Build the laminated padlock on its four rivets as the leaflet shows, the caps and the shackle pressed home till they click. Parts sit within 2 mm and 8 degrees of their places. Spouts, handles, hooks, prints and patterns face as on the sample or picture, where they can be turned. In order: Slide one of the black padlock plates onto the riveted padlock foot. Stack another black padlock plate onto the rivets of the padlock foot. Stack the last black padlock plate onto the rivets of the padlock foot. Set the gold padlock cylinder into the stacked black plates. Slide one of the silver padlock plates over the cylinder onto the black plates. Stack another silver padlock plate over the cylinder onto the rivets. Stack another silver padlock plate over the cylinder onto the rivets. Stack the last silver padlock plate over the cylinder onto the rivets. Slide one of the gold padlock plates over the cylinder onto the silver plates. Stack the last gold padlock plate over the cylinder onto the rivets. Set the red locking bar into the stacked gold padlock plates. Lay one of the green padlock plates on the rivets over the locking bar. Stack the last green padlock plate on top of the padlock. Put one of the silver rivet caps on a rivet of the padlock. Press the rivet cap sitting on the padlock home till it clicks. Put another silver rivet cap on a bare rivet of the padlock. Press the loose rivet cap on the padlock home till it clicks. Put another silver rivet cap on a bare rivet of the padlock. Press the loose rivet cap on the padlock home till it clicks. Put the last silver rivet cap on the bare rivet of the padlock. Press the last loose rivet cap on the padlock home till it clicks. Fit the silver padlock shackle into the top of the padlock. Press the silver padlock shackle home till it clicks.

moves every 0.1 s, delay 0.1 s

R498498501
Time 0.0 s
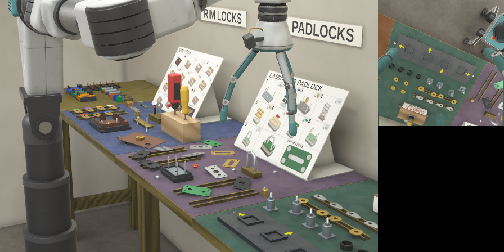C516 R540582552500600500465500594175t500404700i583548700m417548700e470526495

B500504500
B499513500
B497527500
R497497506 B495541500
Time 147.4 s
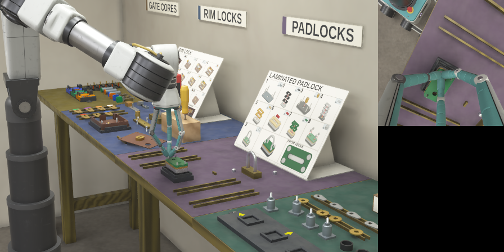C516 R482642683501600500590499545000t500494699i506503700m496503700e475566593

R497493500t500494501i504502500m494503500
Rt500494500i505503500
Rt500496500
R499498501
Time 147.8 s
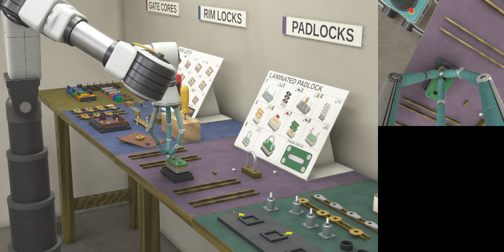C516 R482641683500600500589500545012t500488699i511506699m490506700e475565592

hold
R500498501t500497500i502501500m497502499
R504491501500501500500t500493500i505503500m494503499
R511486502500502500500m495503500
R526490503500505500500t500497500
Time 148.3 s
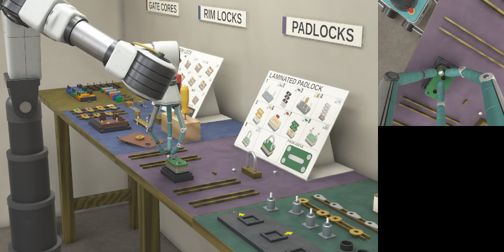C516 R483639683500600500590500544021t500482699i514508699m486508699e475565592

R541500504500508500500
R554508505500511500500
R561512506500513500500e508498515
R564513506500513499500e510498520
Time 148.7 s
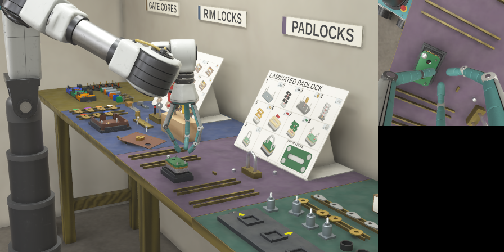C516 R500640685500600500594500533024t500481699i516509699m484509699e478564596

R564513506500513499500
R560512505500512499500
R556510505500512499500
R546509504500510499500
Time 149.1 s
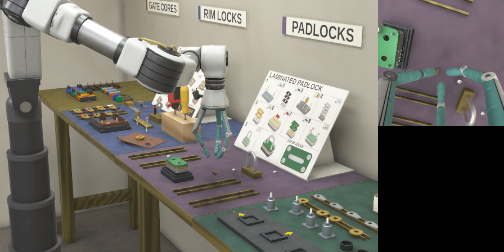C516 R522645686499600500598501518024t500481699i516509699m484509700e481564605

R536507504500508499500
R521504502
hold
R501499501
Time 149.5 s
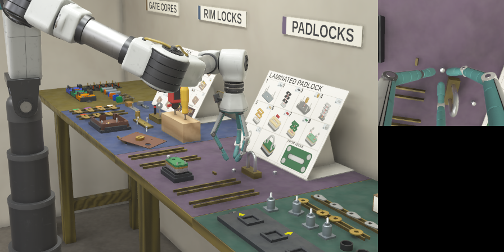C516 R532647687500600500599500511024t500481699i516509699m484509700e483564610

hold
hold
R498505501
R498511501
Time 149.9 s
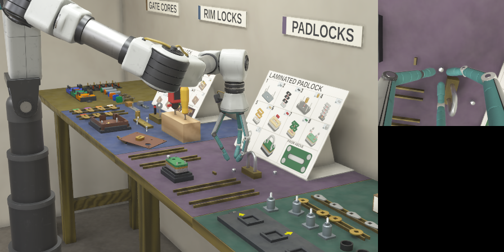C516 R532647687500600500599500512024t500481699i516509699m484509700e483564610

R498518500
R499520501
R499518501
R499514501
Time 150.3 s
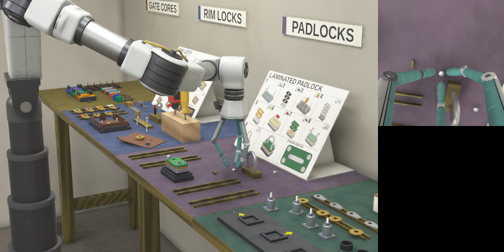C516 R532654687500600500599500512024t500481699i516509699m484509700e482567612

hold
R498503500
hold
Rt500502500i498499500m502498500
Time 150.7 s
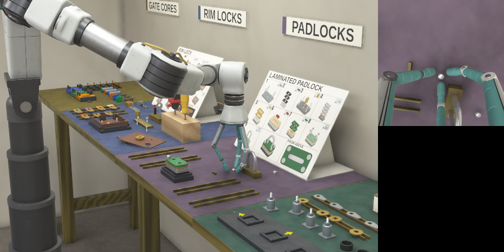C516 R532656687500600500599500512024t500481699i516509699m484509700e481568612

Rt500505500i496498500m504497500
Ri496498500m504497500
Rt500505500i496498500m504498500
Rt500503499i496497499m504498499
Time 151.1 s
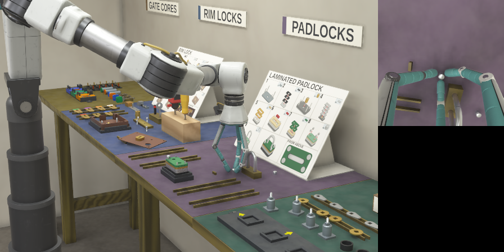C516 R532656687500600500599500512014t500487699i512507699m489506700e481568612

Rt500507498i491494497m510495497
Rt500501500i499499500m502499500
Rt500504499i494497498m506497498
Rt500506498i492496497m508496497
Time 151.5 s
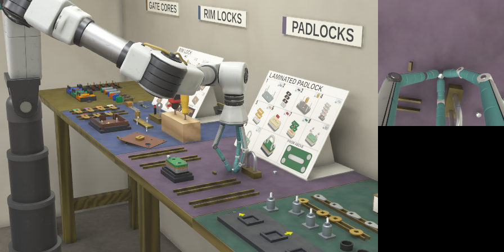C516 R532656687500600500599500512009t500489699i510505699m491505699e481568612

Ri493496497m507496497
Rt500504499i494497498m505497498
hold
Rt500505499i493496498m506496498
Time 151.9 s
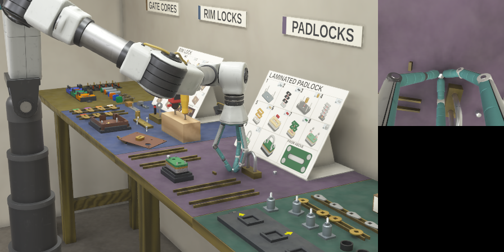C516 R532656687500600500599500512008t500489699i509505699m492505699e481568612

R499497501t500506498i492496497m507496497
R499494501
R499491501i492495497m508496497e502494497
R498489500
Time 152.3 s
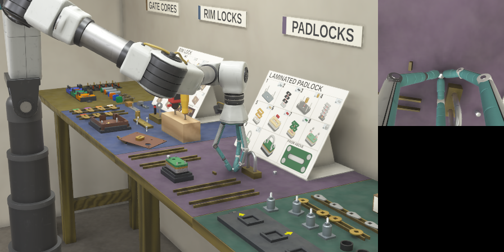C516 R532655687500600500599500512007t500490699i509506699m492505699e482568612

R497485499
R493481498500499500500
R483481494500496500500
R470483489500493500500
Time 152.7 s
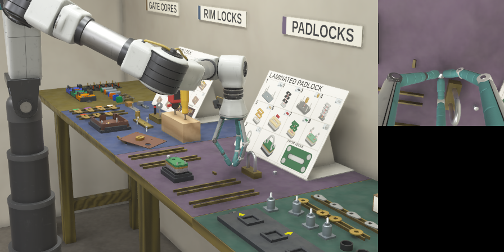C516 R530650687500600500599500513007t500490699i509505699m492505699e482565609

R458484484500490500500
R452483480500489500500
R448483479500488500500e487490461
R447483478500488500500e486488462
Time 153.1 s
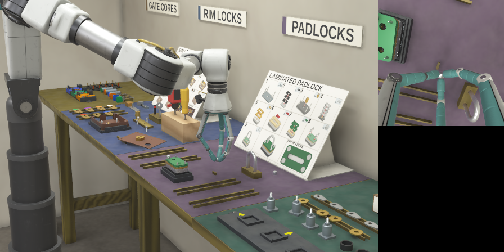C516 R515644680501600500597499525007t500490699i509505699m492505699e478563596

R447483479500488500500
R448483479499488501500
R451485481499489501500
R457488483499490501500
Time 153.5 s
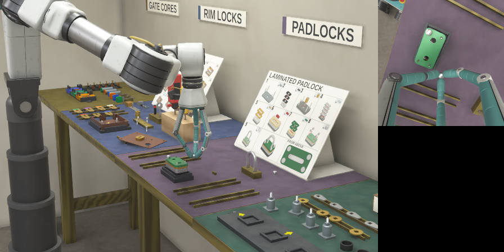C516 R497639673501600500592499539007t500490699i509505699m492505699e473560585

R469498488500493501500
R480506493
R490508497500498501500
R496505499
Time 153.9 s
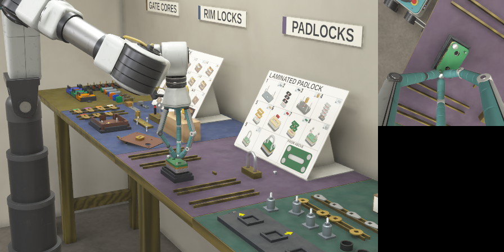C516 R489640669501600500589499545007t500490699i509505699m492505699e470559580

hold
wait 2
R499499501
R499500502500500499500
R499501502501500498500
